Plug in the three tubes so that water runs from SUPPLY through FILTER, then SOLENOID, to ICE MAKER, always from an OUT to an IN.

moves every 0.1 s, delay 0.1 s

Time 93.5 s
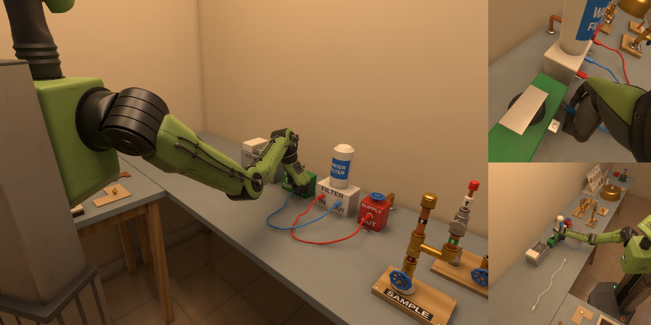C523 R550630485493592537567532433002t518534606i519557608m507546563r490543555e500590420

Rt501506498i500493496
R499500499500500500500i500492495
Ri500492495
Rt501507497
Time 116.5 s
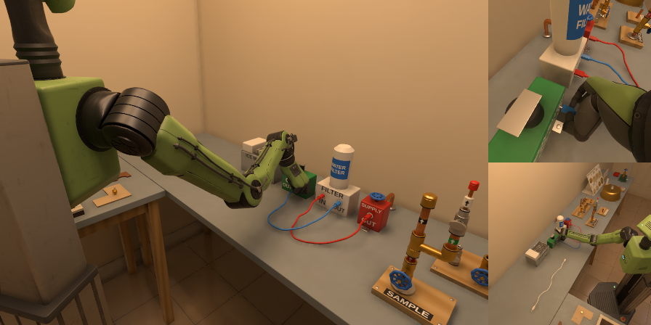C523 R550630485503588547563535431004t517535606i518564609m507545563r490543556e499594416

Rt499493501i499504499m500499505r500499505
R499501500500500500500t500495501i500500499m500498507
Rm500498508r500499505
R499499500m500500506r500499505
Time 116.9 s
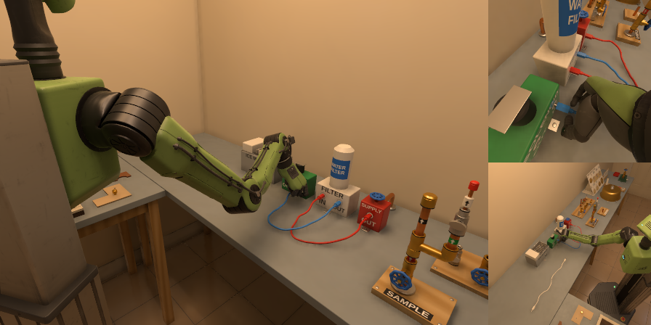C523 R549631485503588547563535431011t517529606i517567608m507543568r490542560e498595415

Ri500499500m500500504r500499505
Rt501504500i501496500m499501503r500499504
Rt501505500i501495500
Ri500495500m500500501
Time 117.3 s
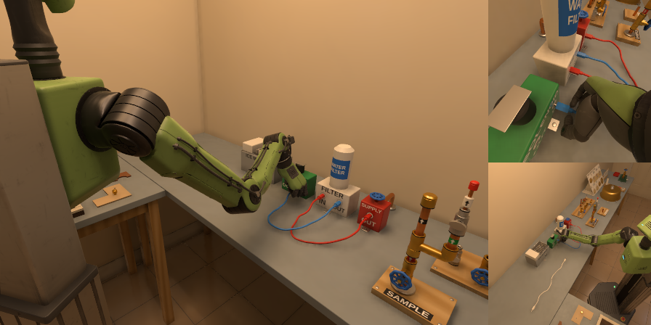C523 R549631485503588547563535431007t518531607i518563608m506544574r490540566e498595414

Ri500495500
Rt500501500i501495500
Rt500501500i501495500
Rt500502500i500501500
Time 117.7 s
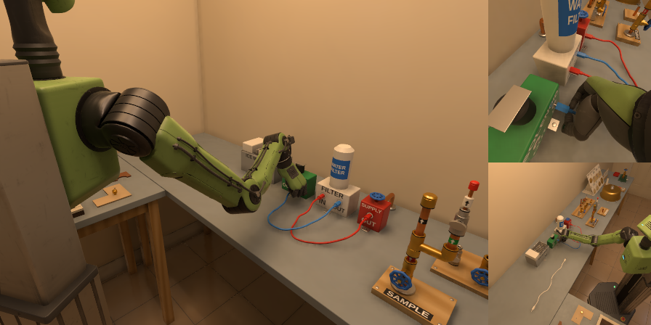C523 R549631484503588547563535431002t518534607i519558609m506543574r490540566e498595414

Rt500503500
Rt500503498i501495497
Rt500502498i501493497m500500499r500500499
Rm500500498r500500498
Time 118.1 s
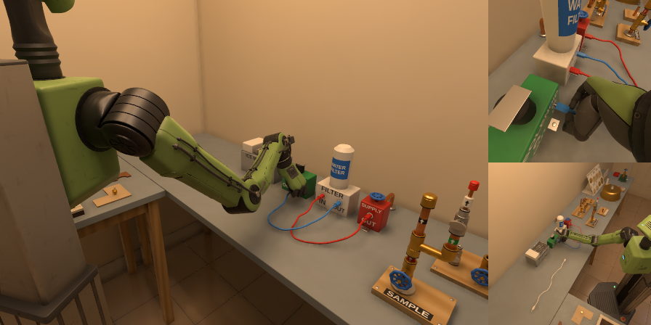C523 R549631484503588547563535431000t517535606i519557608m506543574r490540566e498595414

R501500502
R501500503t501503498m500500498r500500498
Rt501504498i501495498
Rt501505498i501494498m500500498
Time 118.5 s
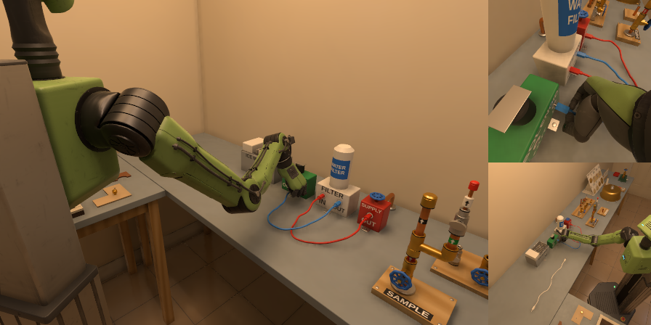C523 R549631485503588547563535431000t517535606i519557608m507543571r490540563e498595415

hold
Rt501506497i501493497r500500499
R502500503
R504499504t502507496i502492496
R506499505
R508499507501500500500t502509496i502490495m500500499
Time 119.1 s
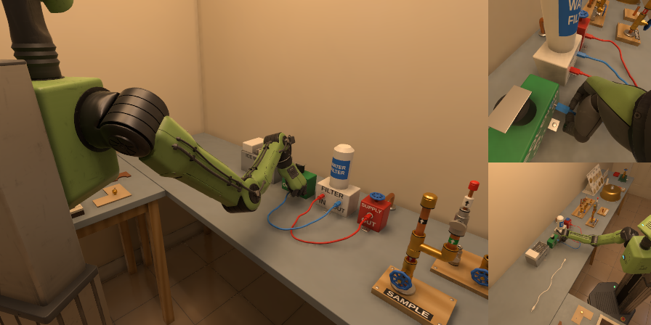C523 R549631485503588547563535430000t517535606i519557608m507543570r490540562e498595415

R509498509
R509498510t503510495i502489494r500501499
R509499509
Rt506511494i501487492
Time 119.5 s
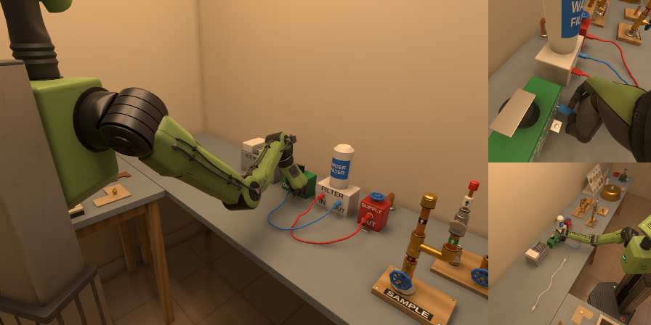C523 R550631486503588547562536430000t512535605i522558609m507543569r490541562e499593417

hold
Rt507512494i498485490m500500499
R506498507
R504499506t508513494i496484490r500500499
